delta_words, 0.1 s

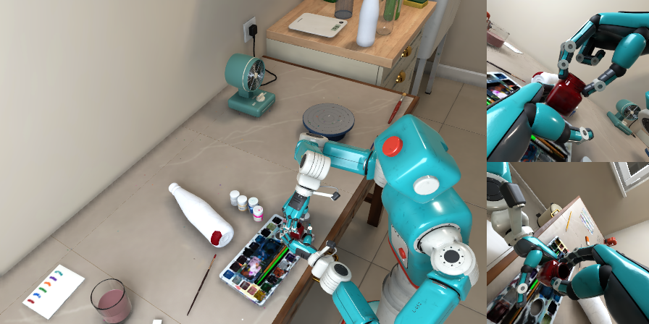R 76 830 639, -1 100 0, -64 -1 -76, 19, tips 10 16 82, 16 45 83, 4 45 83, -7 28 38, -15 27 35. L 78 866 666, -1 -8 100, 100 7 2, 52, tips 10 0 82, 13 -61 83, 2 -62 83, -9 -63 80, -18 -63 71. Camera 966, -5 69 73, 100 7 0

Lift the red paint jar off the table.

R left 1 down 12 near 4 tipaway 0 close 15t500503499i500498499m501499500r500500502l501499502 L left 1 tipaway 0 close 1t500500500i500500500m500500500r500500500l500499499
